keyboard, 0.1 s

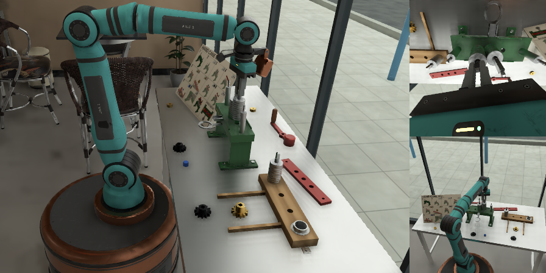R 156 530 1253, 0 100 1, -42 -1 91, 11. Base. Camera 810, 2 50 87, 100 -5 0

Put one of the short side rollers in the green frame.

> f2 x11
